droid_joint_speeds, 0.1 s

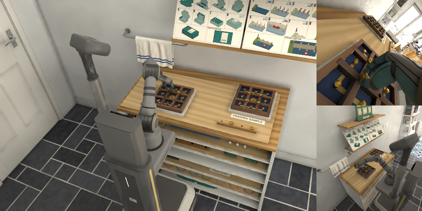R joints -8 38 22 88 -50 82 139, 497 79 77, 5 -5 -100, 0 -100 5, 15, tips 13 24 105, 18 51 105, 3 51 105. Torso joints 446. Base. Camera -837 -626 1341, 63 38 -68, 43 -90 -11

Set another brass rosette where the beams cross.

[-0.02, 0.06, -0.02, -0.01, -0.01, -0.04, 0.03, 1.00, 0.000, 0.000, 0.000, 0.000, 0.000, 0.000, 0.000, 0.000, 0.000, 0.000, 0.000, 0.000, 0.00]
